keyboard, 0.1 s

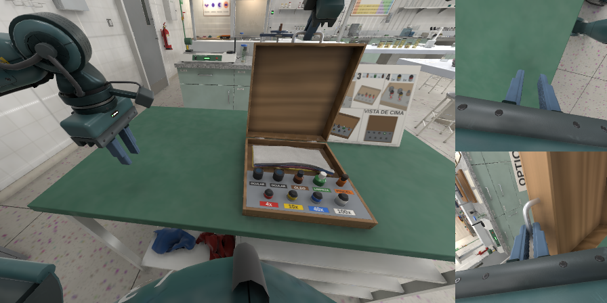R 234 20 558, 8 71 70, -7 70 -71, 8. L -225 228 262, 0 100 9, -12 9 -99, 24. Base. Head 6 40. Camera 1182, 0 64 76, 100 0 0

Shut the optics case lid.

R> s3 x1
